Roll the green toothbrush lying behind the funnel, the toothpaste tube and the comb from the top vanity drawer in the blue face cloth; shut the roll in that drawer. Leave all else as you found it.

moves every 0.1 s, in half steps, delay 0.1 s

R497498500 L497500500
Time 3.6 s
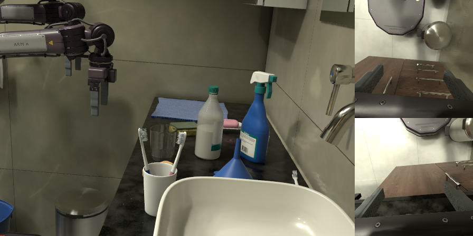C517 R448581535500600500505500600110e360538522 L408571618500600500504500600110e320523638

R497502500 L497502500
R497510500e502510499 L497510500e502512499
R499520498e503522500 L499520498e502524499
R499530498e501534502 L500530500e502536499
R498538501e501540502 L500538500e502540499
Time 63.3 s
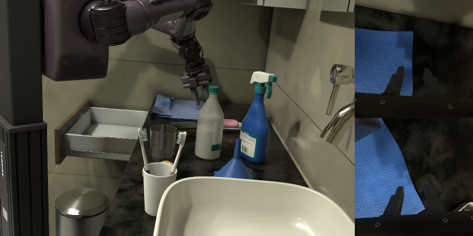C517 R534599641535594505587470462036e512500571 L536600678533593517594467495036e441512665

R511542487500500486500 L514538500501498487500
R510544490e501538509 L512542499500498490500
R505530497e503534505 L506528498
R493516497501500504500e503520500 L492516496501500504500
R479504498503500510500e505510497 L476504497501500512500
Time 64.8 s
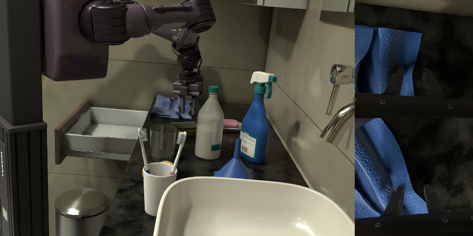C517 R519610641509599506592495461036e516509569 L521610679506598519600495496035e447515658

R482502498 L483502500501500509500
R492502499
L494502499
R496502498500500503464 L494502499500500500464
hold
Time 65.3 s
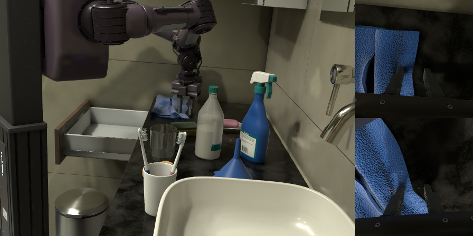C517 R516611641504600507592499461036e517510568 L519610679501598520600500496035e449516656

R496502498500500500500
hold
hold
hold
hold
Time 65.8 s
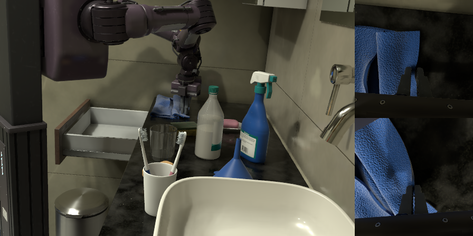C517 R515611641503600507592500461002e517510568 L518610679501598520600500496004e449516656

hold
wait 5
R498476497 L493476500
R495448496 L488450501
R490424497 L486426500
R489414495 L482416498
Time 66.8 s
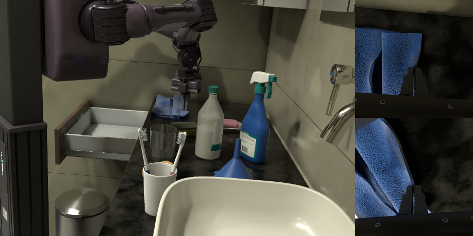C517 R515606641503600507592500461002e517507567 L518605679501598519600500496002e447512658

R488412496 L484410499497498500500
R488414496498500501500 L487412499e489450498
R480420499497500502500e476444505 L478418501e483438497
R466428500e471442508 L464426501498500501500e470438506
R441446500497500500500e470454514 L441446503e451448525
